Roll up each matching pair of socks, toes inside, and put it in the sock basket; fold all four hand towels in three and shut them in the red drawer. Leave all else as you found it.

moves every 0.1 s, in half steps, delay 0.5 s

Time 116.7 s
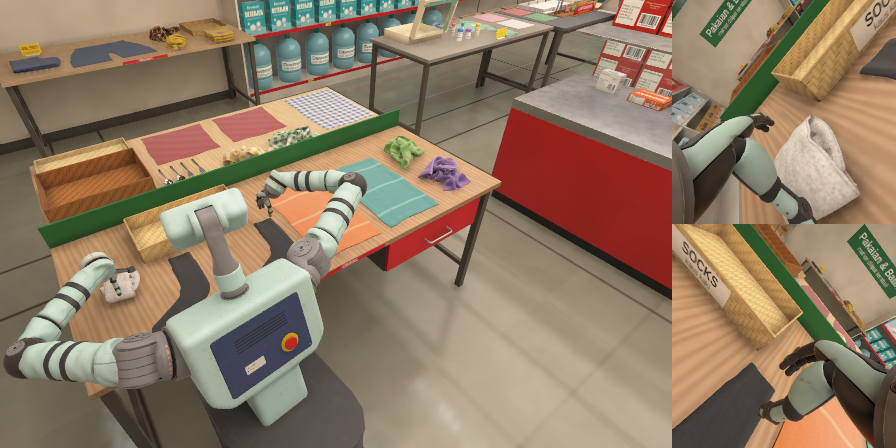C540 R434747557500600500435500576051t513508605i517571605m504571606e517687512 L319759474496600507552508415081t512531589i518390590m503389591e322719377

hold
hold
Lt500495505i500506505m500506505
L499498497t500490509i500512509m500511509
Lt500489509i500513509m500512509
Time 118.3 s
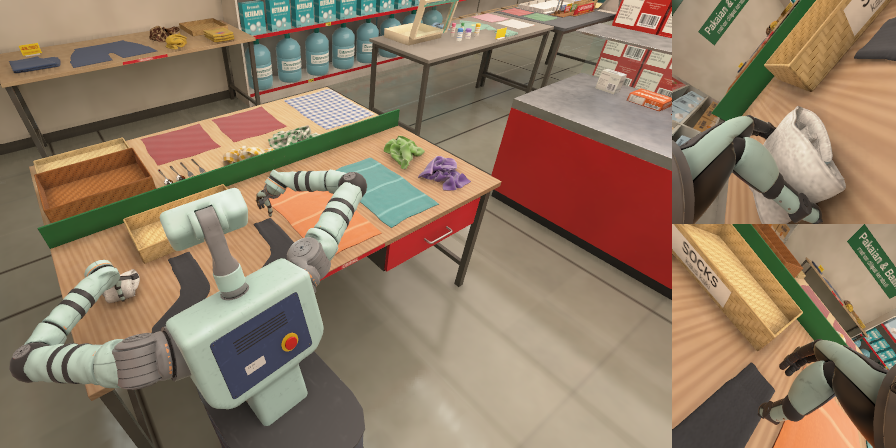C540 R434747557500600500435500576051t513508605i517571605m504571606e517687512 L319766475496600507553508415081t512515601i518416605m504416605e323723377

Lt500490500i500504500m500504500
Lt500490500i500502500
Lt500490500
Lt501490499i500508499m500505499
Lt502479496i499517496m500510497
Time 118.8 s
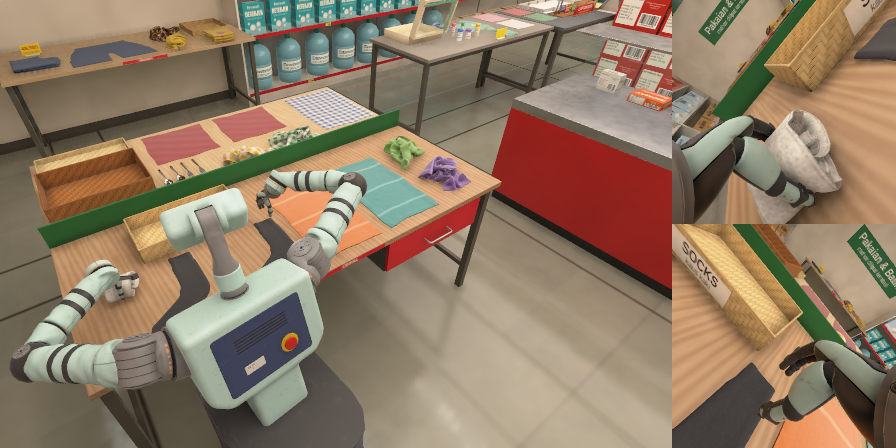C540 R434747557500600500435500576051t513508605i517571605m504571606e517687512 L319766475496600507553508415056t512502605i518433605m504433606e323723377

Lt502472492i499522494m500514496
Lt501481495i499515496m500511498
L501498498t500493499i500507499m500506500
Lt500498500i500505500
L501498498t500499500i500504500m500503500
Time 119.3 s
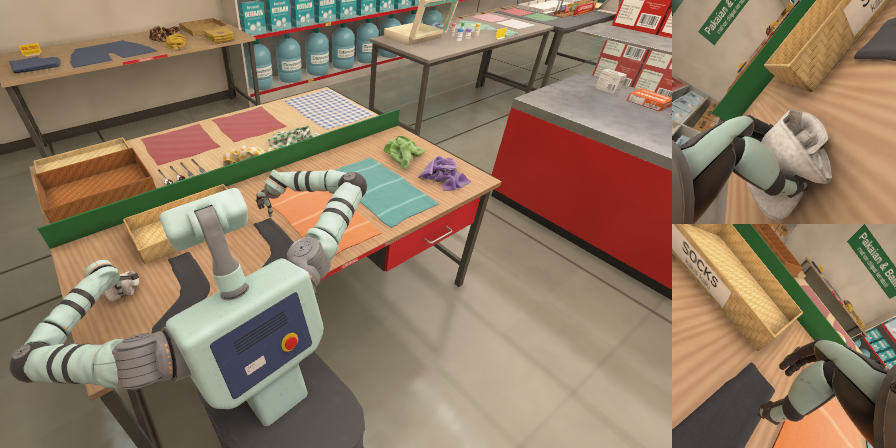C540 R434747557500600500435500576051t513508605i517571605m504571606e517687512 L319766475496600507553508415038t512488605i518437605m504437605e323723377

Lt500499500i500504500m500504500
L501500498t500499500m500503500
Lt500499500i500503500
Lt500499500m500502500
Lt500499500i500502500
Lt500499500
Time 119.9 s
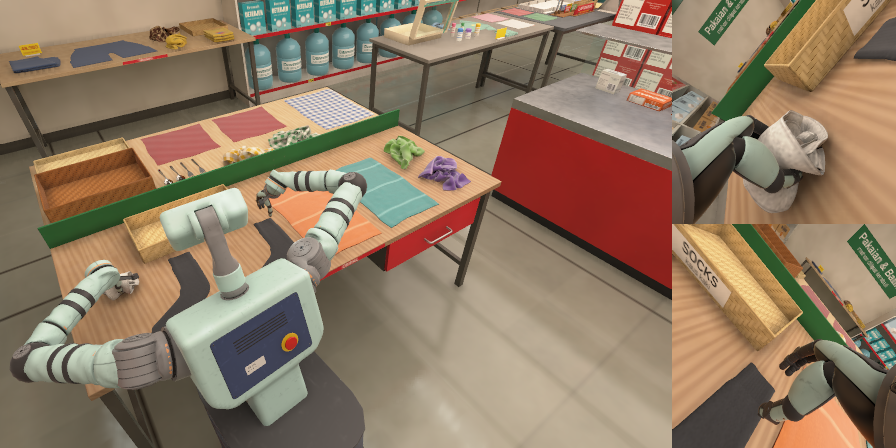C540 R434747557500600500435500576051t513508605i517571605m504571606e517687512 L319767475496600507553508415018t513478603i517449605m504448604e323723378

hold
hold
hold
hold
Lt500499500i500501500
hold
hold
Lt500498500
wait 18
L501484498
L501470498502500501500
L501458498503500502500
L502448501503500502500
L502444504505502503500
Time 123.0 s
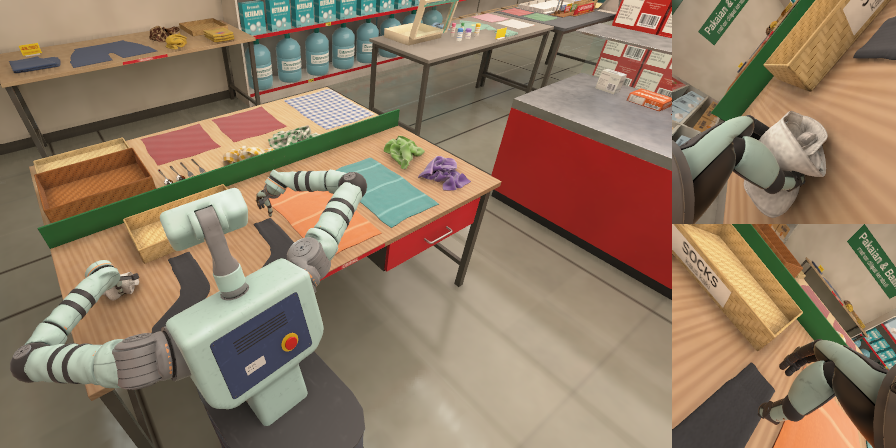C540 R434747557500600500435500576051t513508605i517571605m504571606e517687512 L319767475496600507553508415021t513483605i517449606m503449605e323723378

L503444509505502503500
L507448519508502503500
L510452531511502505500e502486526
L514454543512504508500
L518458551512504508500
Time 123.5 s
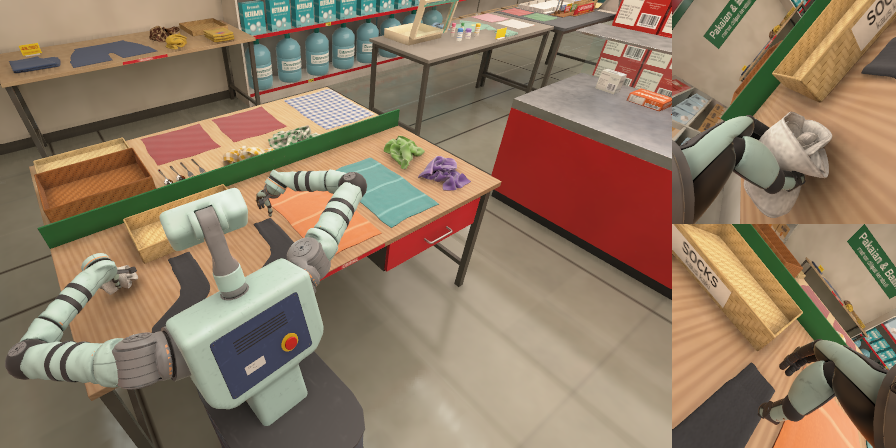C540 R434747557500600500435500576051t513508605i517571605m504571606e517687512 L319757475494599509553511416021t513483605i517449606m503449605e322720377

L520466557513504506500
L519474561513504506500
L517484560509502504500
L517492557507502504500
L516496562505504503500
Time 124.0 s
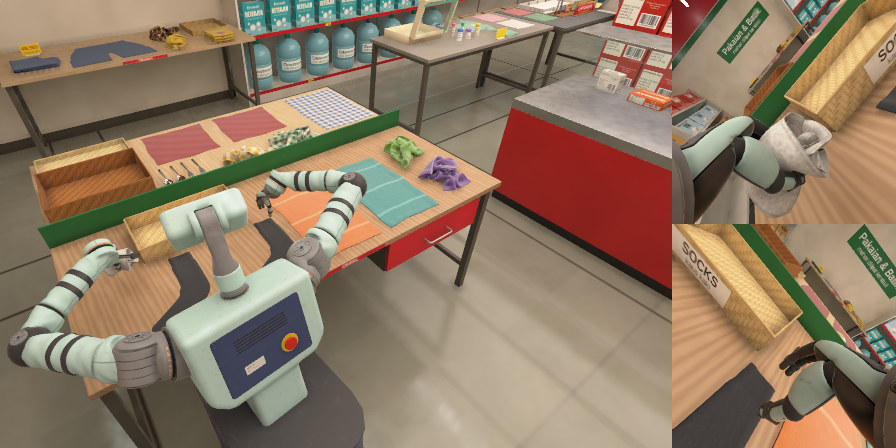C540 R434747557500600500435500576051t513508605i517571605m504571606e517687512 L321744484490598517549520415021t513483605i517449606m503449605e322715383

L516498566
L513500569502502501500
L513502569
L513502567502504501500
L513502562
